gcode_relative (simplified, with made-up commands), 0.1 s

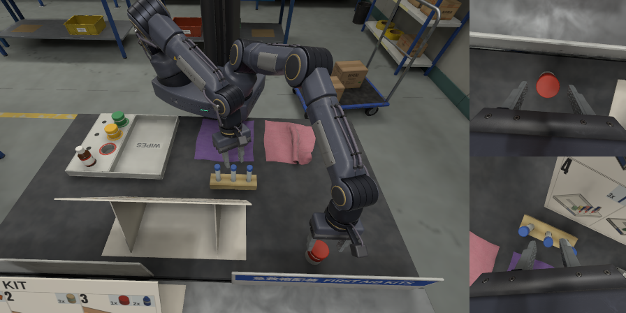R 397 286 147, 11 13 -99, 77 -64 0, 41. L 549 618 112, 17 6 -98, 35 -94 0, 72. Base. Camera 834 463 747, -59 -23 -77, -38 93 1

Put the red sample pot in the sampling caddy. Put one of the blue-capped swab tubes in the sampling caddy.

T1 G91 G1 X0.0 Y0.2 Z-10.9
T2 G91 G1 X0.0 Y-0.1 Z-11.6
